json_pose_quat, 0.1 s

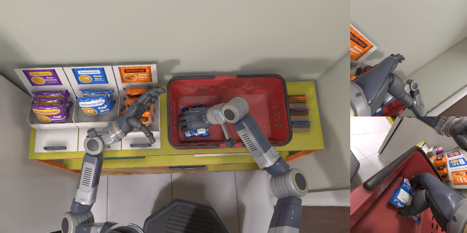R 516 93 876, 15 6 -99, -37 93 0, 76, tips 15 1 124, 21 93 125, 4 92 125, -13 87 121, -28 88 109. L 466 206 1117, 2 -96 27, -99 -6 -15, 96, tips 15 33 110, 21 -126 111, 4 -127 112, -13 -127 108, -30 -122 87. Base. Camera 221 106 2061, 26 5 -96, 21 -98 0
{"right": {"position": [0.516, 0.093, 0.876], "rotation": [0.078, -0.189, 0.979, 0.015], "gripper": 0.076, "thumb": [0.015, 0.001, 0.124], "index": [0.021, 0.093, 0.125], "middle": [0.004, 0.092, 0.125], "ring": [-0.013, 0.087, 0.121], "little": [-0.028, 0.088, 0.109]}, "left": {"position": [0.466, 0.206, 1.117], "rotation": [0.511, 0.396, -0.457, 0.611], "gripper": 0.096, "thumb": [0.015, 0.033, 0.110], "index": [0.021, -0.126, 0.111], "middle": [0.004, -0.127, 0.112], "ring": [-0.013, -0.127, 0.108], "little": [-0.030, -0.122, 0.087]}, "base": [0.000, 0.000, 0.000]}

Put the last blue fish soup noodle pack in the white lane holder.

{"right": {"position": [0.516, 0.093, 0.892], "rotation": [0.078, -0.190, 0.979, 0.016], "gripper": 0.073, "thumb": [0.015, 0.002, 0.125], "index": [0.021, 0.091, 0.126], "middle": [0.005, 0.092, 0.125], "ring": [-0.013, 0.086, 0.121]}, "left": {"position": [0.466, 0.206, 1.116], "thumb": [0.014, 0.032, 0.110], "little": [-0.030, -0.122, 0.086]}}
